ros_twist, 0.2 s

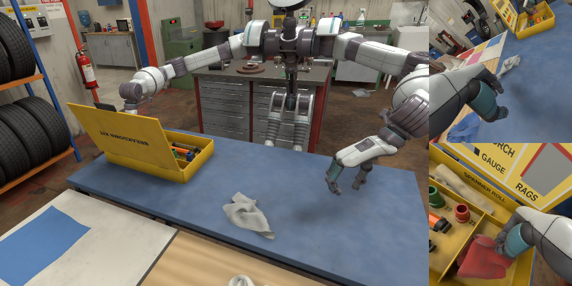R 767 -569 55, -30 2 -95, 95 -2 -30, 0, tips 19 42 154, 30 61 154, 6 62 155. L 892 356 156, 0 -1 -100, -50 86 0, 40, tips 21 -28 153, 30 -88 155, 6 -88 154. Base. Camera 1564 294 668, -76 -41 -51, -44 89 -7

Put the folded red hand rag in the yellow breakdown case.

right_twist: {linear: {x: 0.023, y: -0.005, z: 0.006}, angular: {x: -0.02, y: 0.28, z: -0.01}}
right_gripper: {position: 0.000}
right_thumb: {thumb_x: 0.000, thumb_y: 0.000, thumb_z: 0.000}
right_index: {index_x: 0.000, index_y: 0.000, index_z: 0.000}
right_middle: {middle_x: 0.000, middle_y: 0.000, middle_z: 0.000}
left_twist: {linear: {x: 0.000, y: 0.000, z: 0.000}, angular: {x: 0.00, y: 0.00, z: 0.00}}
left_gripper: {position: 0.040}
left_thumb: {thumb_x: 0.000, thumb_y: 0.000, thumb_z: 0.000}
left_index: {index_x: 0.000, index_y: 0.000, index_z: 0.000}
left_middle: {middle_x: 0.000, middle_y: 0.000, middle_z: 0.000}
cmd_vel: {linear: {x: 0.000, y: 0.000}, angular: {z: 0.00}}
